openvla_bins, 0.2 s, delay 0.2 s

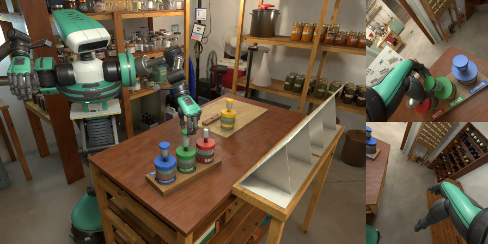R -607 -121 970, -1 89 45, 31 43 -85, 96, tips 15 -12 123, 21 106 124, 4 106 125, -13 107 122, -28 104 102. L 15 34 978, -1 89 45, -54 -39 75, 33, tips 14 -21 124, 24 -69 125, 5 -69 125, -10 -42 56, -22 -42 51. Base. Camera 686, 0 -89 -45

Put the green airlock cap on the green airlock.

128 128 128 128 128 128 255 128 128 128 128 128 128 128 128 128 128 128 128 128 128 128 128 132 130 127 127 129 50 127 132 129 128 126 129 128 128 128 128 127 127 128 128 128 128 128 128
